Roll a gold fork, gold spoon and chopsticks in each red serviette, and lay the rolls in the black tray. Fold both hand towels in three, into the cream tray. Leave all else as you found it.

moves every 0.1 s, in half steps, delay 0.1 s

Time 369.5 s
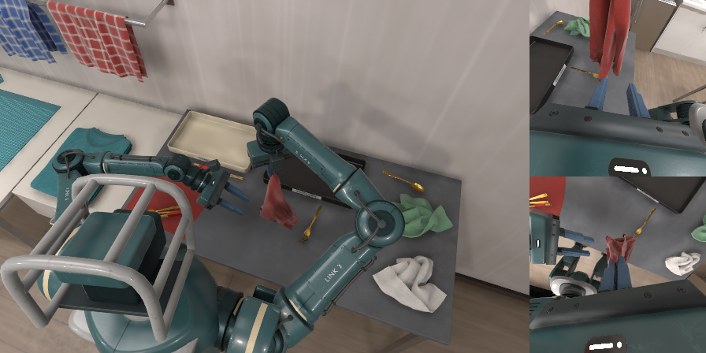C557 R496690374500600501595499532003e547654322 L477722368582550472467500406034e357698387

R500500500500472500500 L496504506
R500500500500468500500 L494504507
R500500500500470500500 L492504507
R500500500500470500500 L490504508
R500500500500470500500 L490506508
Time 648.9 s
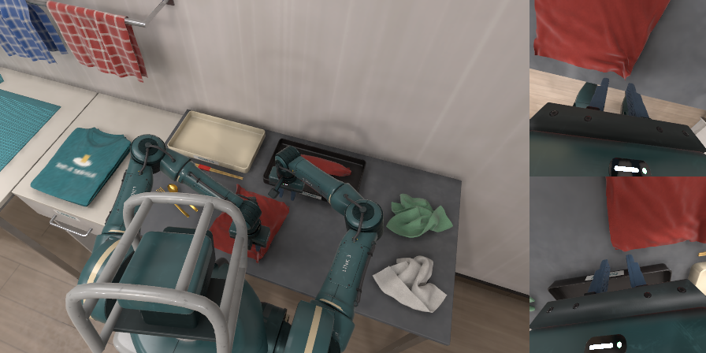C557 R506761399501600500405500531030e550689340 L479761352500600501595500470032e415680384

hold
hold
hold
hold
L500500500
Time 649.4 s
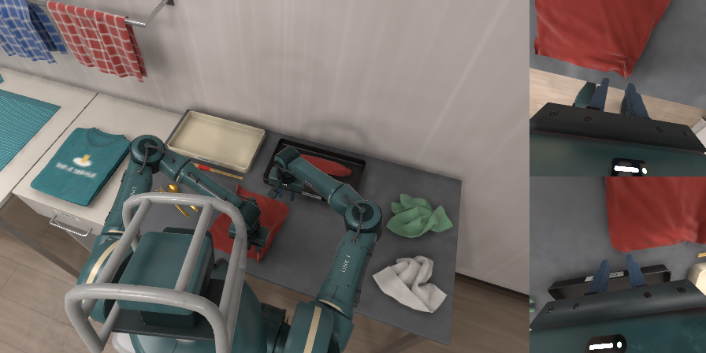C557 R506761399500600500405500531030e550689339 L479761353500600500595500470032e415680384

hold
hold
R503510501 L505512496500500500497
R504520500500500500497 L510522494500500500496
R507528502 L514530492
R507530502 L513534490
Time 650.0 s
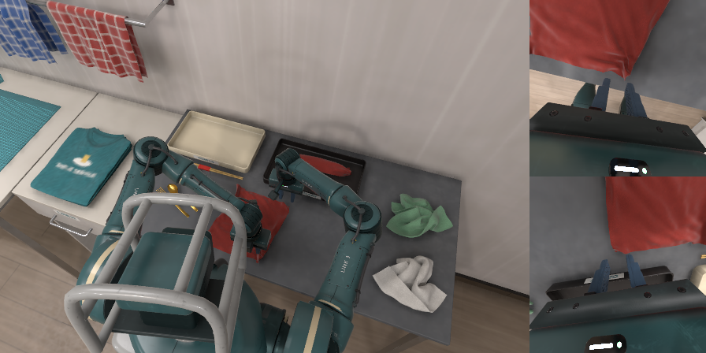C557 R507765399500600500405500531027e549691339 L481765351500600500595500470028e418683384

R507532502 L515536490
R507532502 L513534490
R504532500 L510532492
R504528500 L507530495
R502526499 L504526499
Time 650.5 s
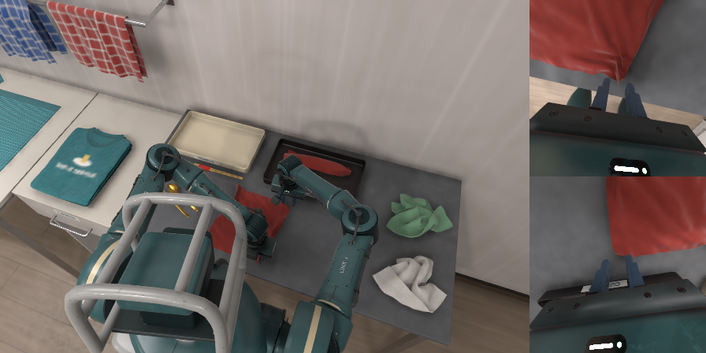C557 R509772399500600500405500531027e549695339 L484773349500600500595500470028e423688383

R500522500 L502522499
R501522502 L500522500
R500522500 L498522501
R500520500 L500518500
R500516500 L500516500e504506499
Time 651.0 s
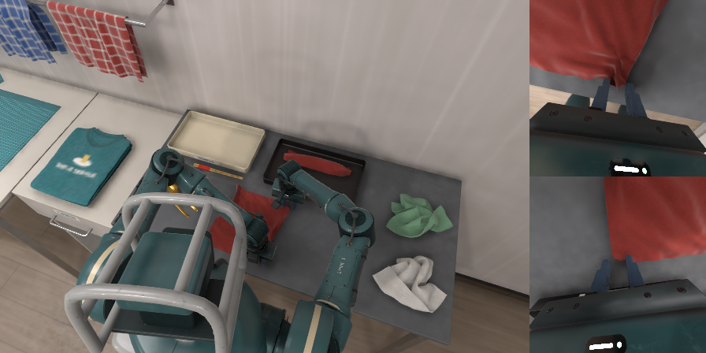C557 R509779399500600500405500531027e547699340 L484780349500600500595500470028e424693383

R500514500 L500512500e504502499
R500510500 L500508500e504502499
hold
hold
R500506500498500501497 L500502500498502501496
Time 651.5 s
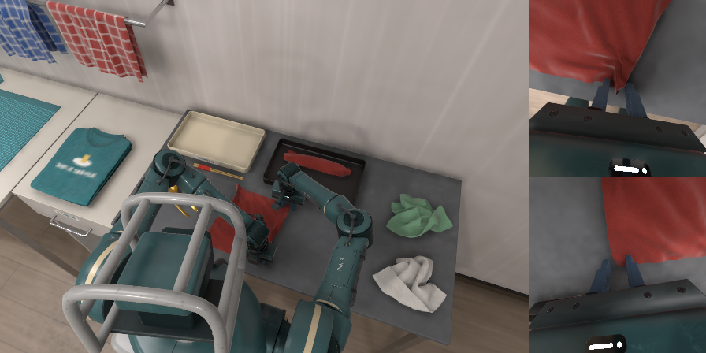C557 R509780399500600501405500531027e547700340 L484781349500600501595500470028e425693382

hold
hold
hold
R501506497500500500495 L500502500500500500495
hold
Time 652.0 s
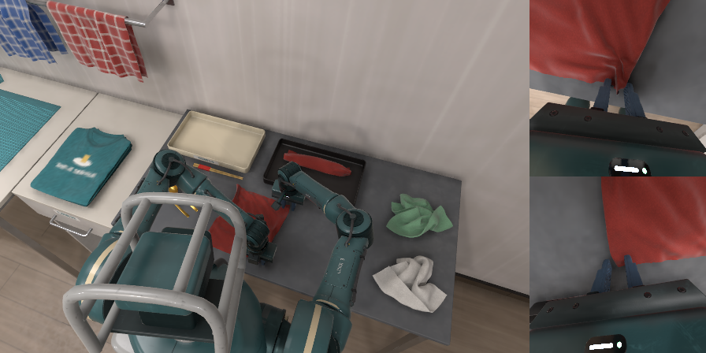C557 R509780400499600500405499531020e547700340 L484781349500600500595500469020e425693382

hold
R502506499
R502506499499500498492 L500502500499500498492
hold
hold
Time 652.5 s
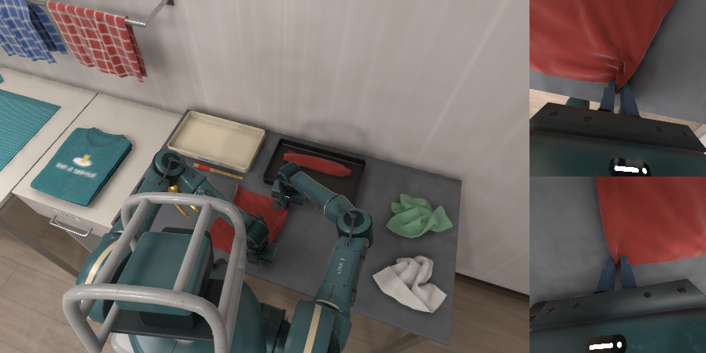C557 R509780400500600501405499531011e547700340 L484781349500600500595500469011e425693383

R501506497
R501506497497500499496 L501504502500500500497
L501504502500500500504
R500506500 L500502500500500500514
L500504500498500501503
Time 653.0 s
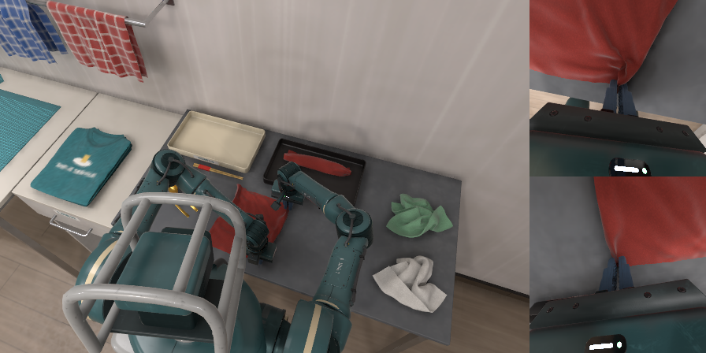C557 R508780400500600500405500531006e547700340 L484781349500600500595500469006e425693383

R501506497500500500497 L500504500498500501496
L498502501500500500493
R500508500 L500504500500500500497
hold
R499506498498498501497
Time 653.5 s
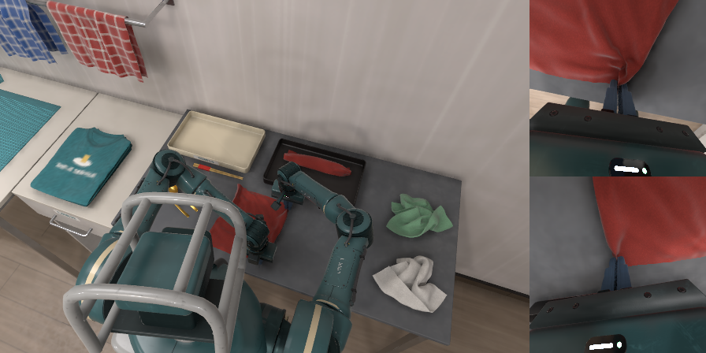C557 R508780400500600501405500531002e547700340 L484781349500600500595500469002e425693383

hold
hold
L500502500500500500497
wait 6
R497496499500502500500 L496494501
R497486499 L494484502
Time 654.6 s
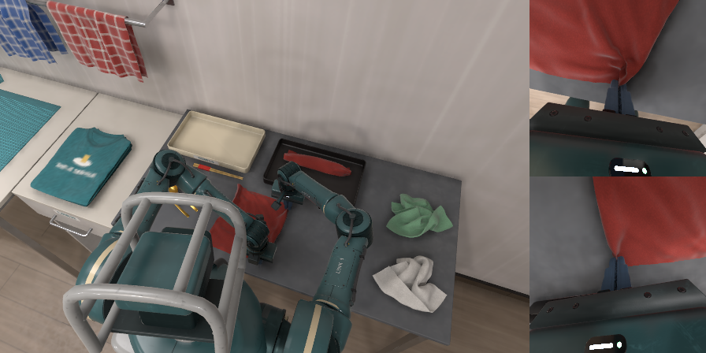C557 R508780400500600500405500531001e547700340 L484781349500600500595500469002e425693383

R496474501 L495474504
R496468501 L494468502500502500500
R496466501500502500500 L494466502
R498464501 L493466503500502500500
R500460500498504501500 L490464506500504500500
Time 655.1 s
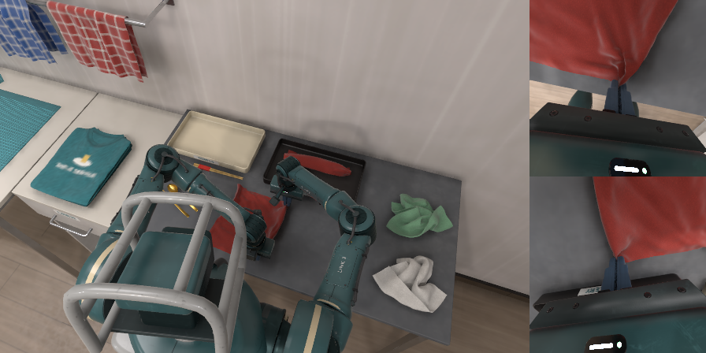C557 R507773400500600500405500532001e548696340 L482774350500600500595500468002e422689383

R502458499500508500500 L488458507500508500500e483466500
R505456496500514500500e513472495 L484454508498512501500
R506450493500518500500e513466495 L481450512498516501500
R508444493500520500500 L478448515500520500500
R510450492498522501500 L476450516501524502500
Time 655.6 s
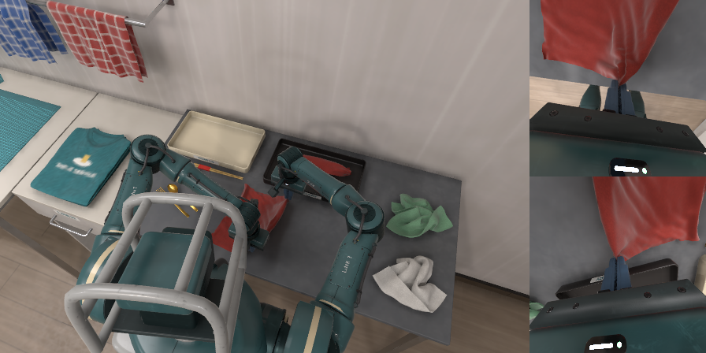C557 R508760399500600500410500543001e551689339 L478761352500600500591499458002e416680384

R510446494498524501500 L476446516501526502500
R510446492500526500500 L477446518500526500500
R512448491500526500500 L479448517500526500500
R512452493500526500500 L481452518500524500500
R513456495500524500500 L485454521500524500500
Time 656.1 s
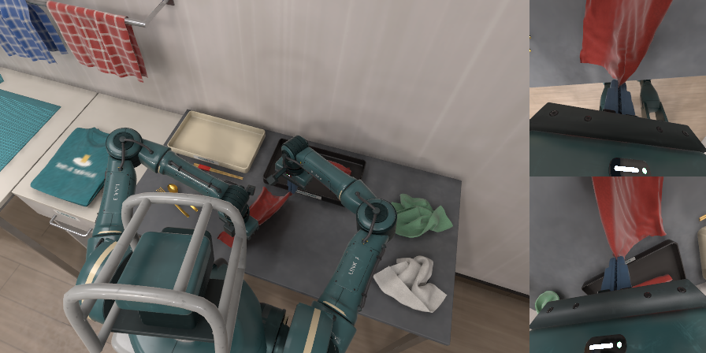C557 R512745397500600500422500563001e555681336 L472746357500600500578500437002e405672383

R515456494500524500500 L486456525501524502500
R517456493500526500500 L488456529501526502500
R519456493500528500500 L489458532498528501500
R519458493500528500500 L491456538500528500500
R519460493500528500500 L492458540500528500500
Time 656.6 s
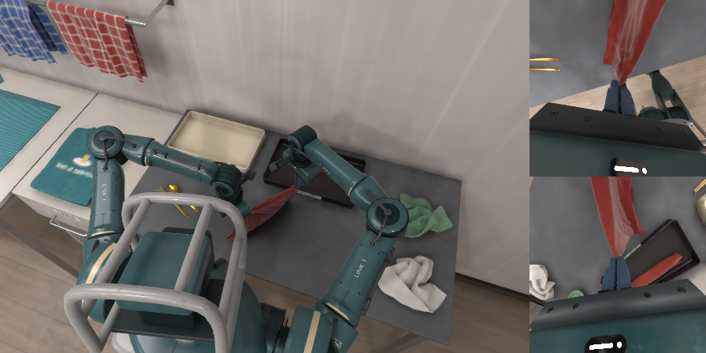C557 R517732395500600500442500582001e559674332 L468733366500600500558500418002e395667381

R520460492500528500500 L495460541500528500500
R519460493500530500500 L498462544500530500500
R517464493500530500500 L498464544500530500500
R517466493500528500500 L499466546500528500500
R515470494498526501500e503478490 L502472544502526499500e500490496
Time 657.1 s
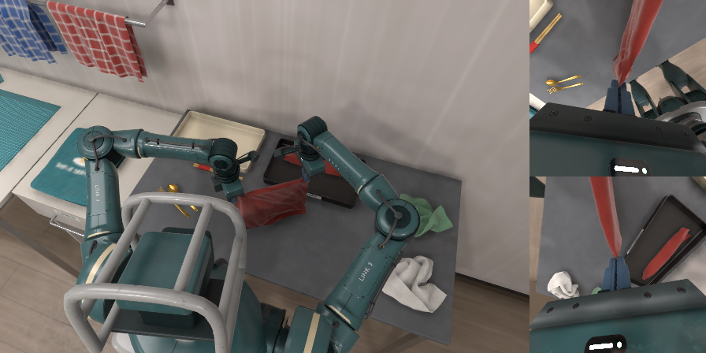C557 R522722393500600500466500594001e562668329 L467723378500600499534499406002e391666380

R511476496500526500500 L504476543502526499500
R510478498500526500500 L507478545500526500500
R509480501500524500500 L508480546501526502500
R510482503500524500500 L511482549503524501500
R510484505500524500500 L512484553502524499500
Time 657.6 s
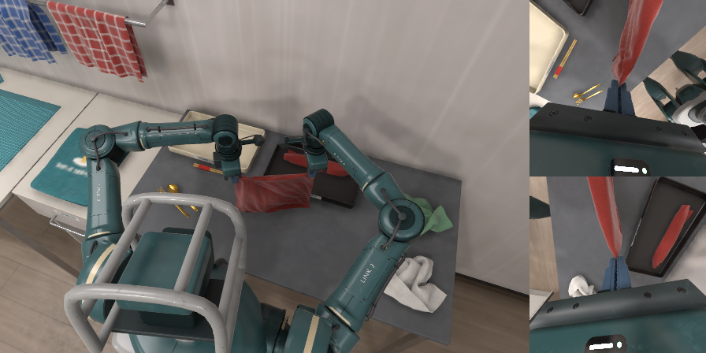C557 R524716393500600500487500599001e562665327 L468717389499600500512500401002e393665380

R509486507500524500500 L514484557500524500500
R507486508500524500500 L514486557500524500500
R508486510500524500500 L513486555502524499500
R508486510500522500500 L514486552502522499500e528494500
R507488508500522500500 L513488549500522500500
